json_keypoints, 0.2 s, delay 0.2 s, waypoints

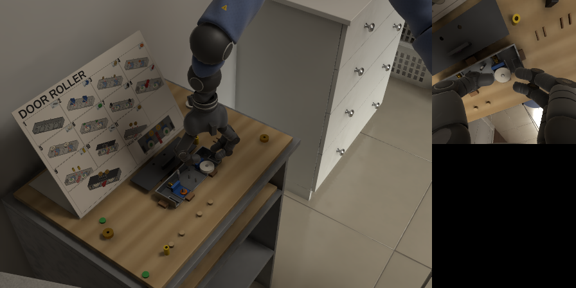R 390 -712 59, -1 0 -100, -98 22 1, 36, tips 0 -30 158, 15 29 160, -15 28 160. Base. Camera 956 56 1023, -44 -57 -69, -79 61 0
{"arm": {"points": [390.9, -712.1, 178.8, 417.0, -718.4, 58.6, 362.8, -706.1, 59.0], "thumb": [0.0, -29.5, 158.4], "index": [15.2, 28.6, 160.1], "middle": [-15.2, 28.5, 160.3]}, "base": [0.0, 0.0, 0.000]}

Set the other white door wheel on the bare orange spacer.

{"arm": {"points": [321.5, -769.1, 202.8, 347.2, -775.1, 82.6, 293.7, -762.9, 83.0], "thumb": [0.0, -29.7, 158.3], "index": [15.2, 28.7, 160.1], "middle": [-15.2, 28.6, 160.2]}}
